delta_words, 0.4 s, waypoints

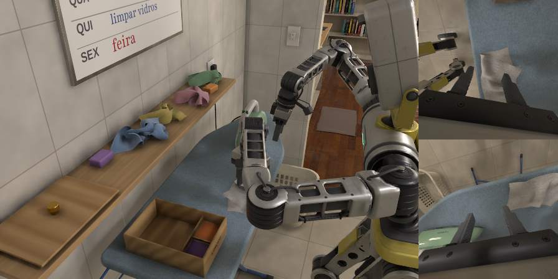R 242 625 1118, -14 99 6, -39 0 -92, 56. L 111 677 876, -2 100 0, -76 -2 65, 57. Base. Camera 1653, -1 50 87, 100 2 0

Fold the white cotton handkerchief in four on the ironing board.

R left 15 down 17 near 8 tipaway 1 ccw 4 tipleft 2 L left 10 near 11 tipnear 1 cw 26 tipleft 3
